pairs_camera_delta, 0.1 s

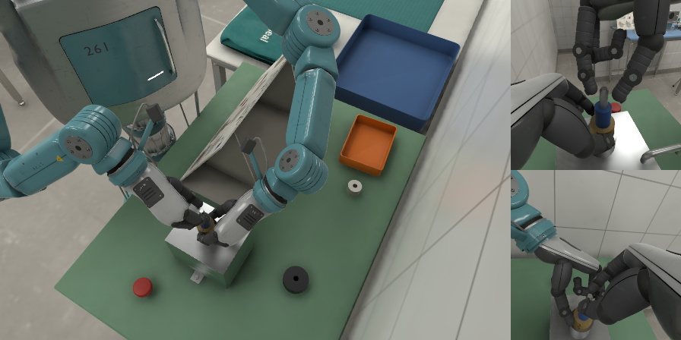R -98 72 679, 43 28 86, 45 76 -47, 7, tips 17 31 125, 17 62 126, 6 44 65. L -91 107 736, -59 18 79, 40 -78 48, 15, tips 16 -26 124, 15 -68 125, 6 -45 63. Base. Camera 840, -1 -52 -85

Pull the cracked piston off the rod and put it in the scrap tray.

R: position x=-15 y=-3 z=-20 grip=+3 thumb thumb_x=-1 thumb_y=-2 thumb_z=+0 index index_x=-1 index_y=+3 index_z=+0 middle middle_x=+0 middle_y=-1 middle_z=+5 | L: position x=+0 y=+0 z=+1 rotation rx=+0.1 ry=+0.1 rz=+0.0 grip=-15 thumb thumb_x=+1 thumb_y=-14 thumb_z=-4 index index_x=+2 index_y=+16 index_z=-5 middle middle_x=+0 middle_y=+1 middle_z=+1
